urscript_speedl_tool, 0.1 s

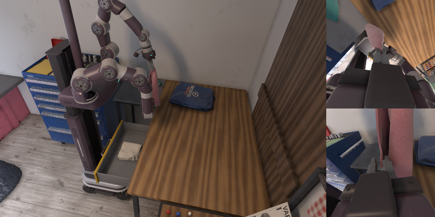R -89 895 1223, -9 11 99, 100 1 9, 24. L -58 685 1262, 20 98 -4, 47 -13 -87, 3. Base. Camera 1865, 2 64 77, 100 -3 0

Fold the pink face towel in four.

speedl(in_tool([0.007, -0.003, 0.003, 0.00, 0.00, 0.00]), a=5) # right
rq_move(198) # right
speedl(in_tool([0.000, 0.000, 0.000, 0.00, 0.00, 0.00]), a=5) # left
rq_move(255) # left
set_base([0.000, 0.000, 0.00])
